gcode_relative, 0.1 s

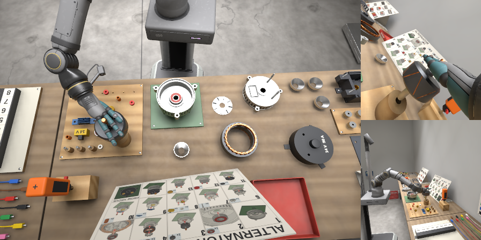R 622 -124 127, 35 28 -89, 70 56 45, 26, tips 47 87 62, 32 124 75, 4 126 89. Base. Camera 784 94 674, -35 -2 -94, -9 100 1

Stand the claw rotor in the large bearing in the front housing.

G91 G1 X-2.3 Y2.8 Z2.8 A0.4 B-0.1 C0.9 S25.4
